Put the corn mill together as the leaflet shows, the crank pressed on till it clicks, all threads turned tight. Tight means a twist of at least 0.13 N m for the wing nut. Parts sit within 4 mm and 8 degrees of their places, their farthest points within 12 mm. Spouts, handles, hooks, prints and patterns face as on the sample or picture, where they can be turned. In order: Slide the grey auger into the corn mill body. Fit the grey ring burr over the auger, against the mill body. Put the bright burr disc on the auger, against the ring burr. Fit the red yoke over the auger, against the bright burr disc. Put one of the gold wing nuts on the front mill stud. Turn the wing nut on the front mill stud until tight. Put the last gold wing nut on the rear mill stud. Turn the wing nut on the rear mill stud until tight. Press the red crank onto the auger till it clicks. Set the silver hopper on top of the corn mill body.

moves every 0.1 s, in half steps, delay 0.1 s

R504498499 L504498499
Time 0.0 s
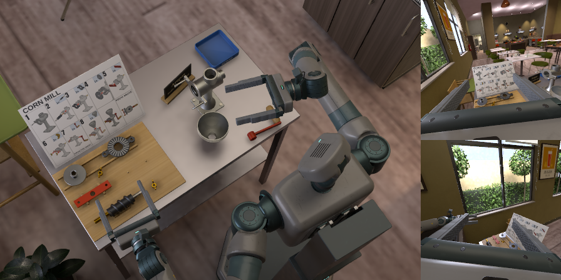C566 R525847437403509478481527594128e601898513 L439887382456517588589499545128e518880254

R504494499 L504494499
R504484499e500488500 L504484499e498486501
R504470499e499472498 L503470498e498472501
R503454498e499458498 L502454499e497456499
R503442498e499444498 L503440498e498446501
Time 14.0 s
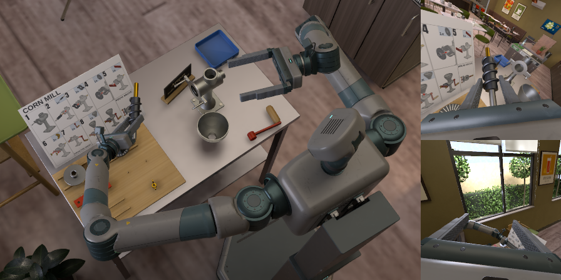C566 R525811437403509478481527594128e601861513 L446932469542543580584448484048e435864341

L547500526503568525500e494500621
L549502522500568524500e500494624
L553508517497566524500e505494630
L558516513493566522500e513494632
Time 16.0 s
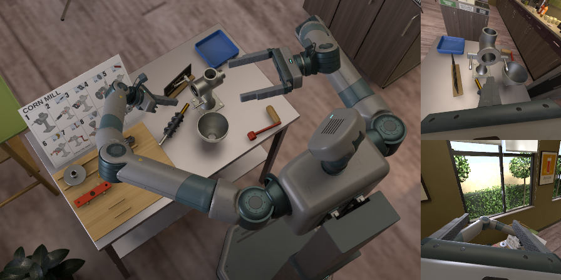C566 R525811437403509478481527594128e601861513 L482938488574564522552466422000e440861395

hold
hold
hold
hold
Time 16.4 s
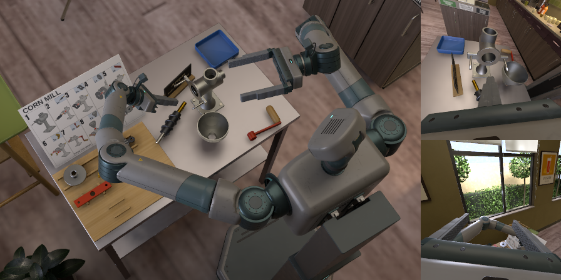C566 R525811437403509478481527594128e601861513 L482938488574564522552466422000e440861395

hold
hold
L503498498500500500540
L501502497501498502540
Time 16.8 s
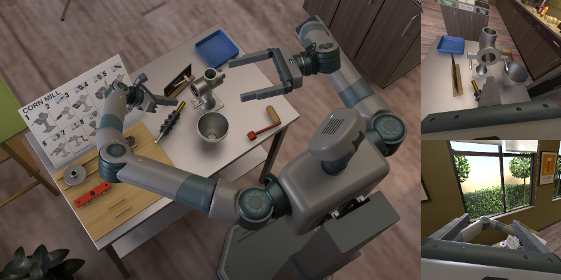C566 R525811437403509478481527594128e601861513 L482938488574564522553466422000e440861395

L497510492503494505540
L489524484507486510524
L482536474511480512500
L474548467514474517500
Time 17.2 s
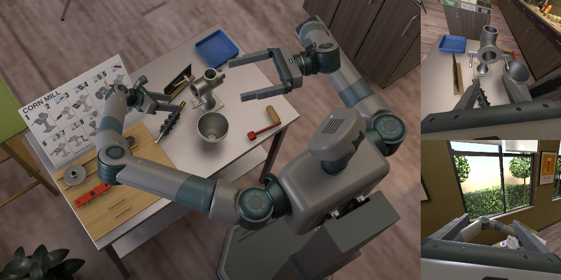C566 R525811437403509478481527594128e601861513 L480941487571566527557469424064e438861389

L469554463518470519500
L465558461521468520500
L464560459521466520500
L468560464521468517500
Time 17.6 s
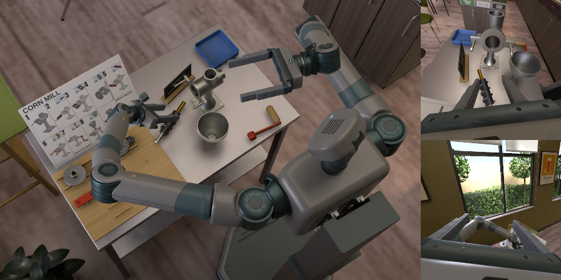C566 R525811437403509478481527594128e601861513 L476949481559568542570482431064e436862378

L474558469520472515500
L483552483518476512500
L492544496514482510500
L502534506
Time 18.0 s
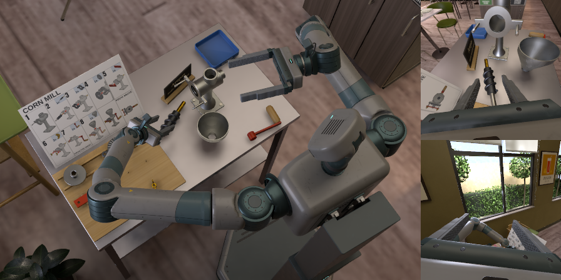C566 R525811437403509478481527594128e601861513 L470961476543567561583497444064e434868365

L507524510
L508512509501498502500
hold
hold
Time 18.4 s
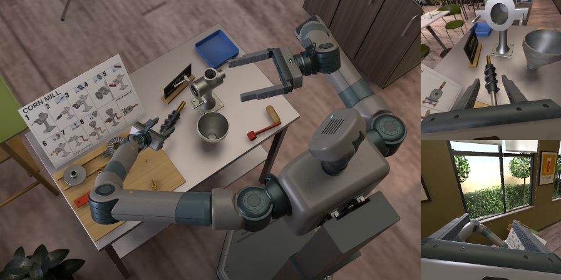C566 R525811437403509478481527594128e601861513 L471965478540566564585500447064e435870366

hold
hold
hold
hold
L505506504
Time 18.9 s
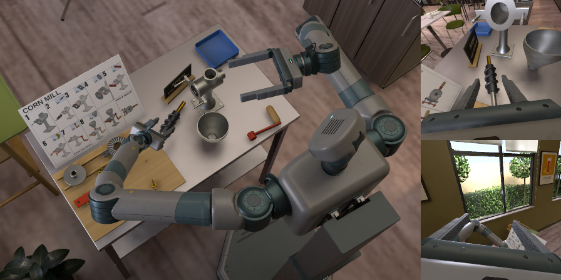C566 R525811437403509478481527594128e601861513 L471965478540566564585500447064e435870366

L507516507500498500500
L510532510
L512542514
L512546514
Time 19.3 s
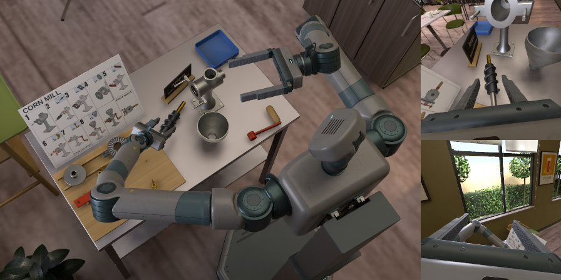C566 R525811437403509478481527594128e601861513 L472970479539566564585500448064e435874369

L512544514
L510536510
L507524507
L505512504
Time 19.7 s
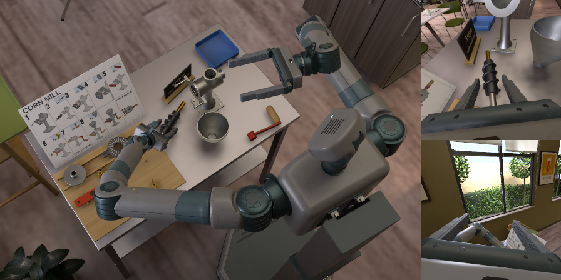C566 R525811437403509478481527594128e601861513 L473977482539566564585500448064e437880372

hold
hold
L503498501500500500460
L503498501500500500460
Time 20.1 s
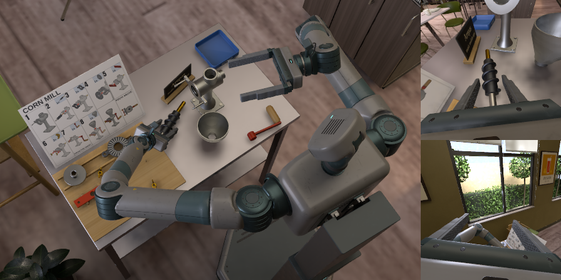C566 R525811437403509478481527594128e601861513 L473977482539566564585500448056e437880372

L503498498500500500460
L503498498500500500490
L503498498500500500490
L503498498500500500490
hold
L504496499
L504492499
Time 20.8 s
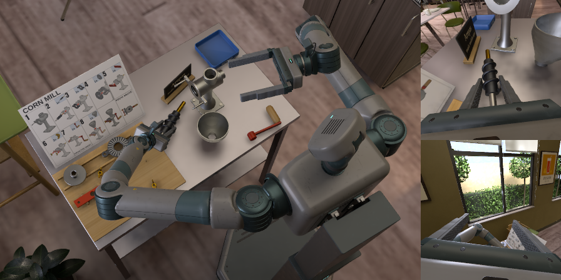C566 R525811437403509478481527594128e601861513 L473977482539566564585500448047e437880372

L503482501
L503472501
L503454501e493460505
L504442499
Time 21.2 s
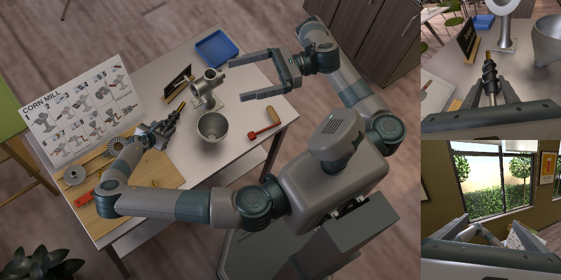C566 R525811437403509478481527594128e601861513 L473976482539567564585500448048e437879372

L503434498
L502436499
L502448499
L504462499
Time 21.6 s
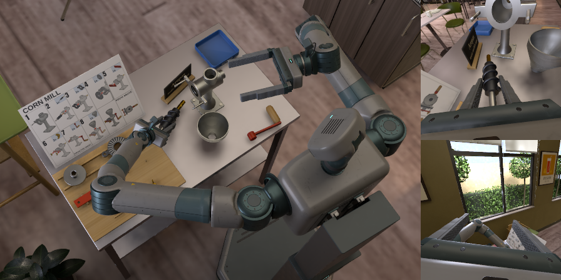C566 R525811437403509478481527594128e601861513 L473966482539567564585500448047e435868372

L503476501
hold
hold
hold
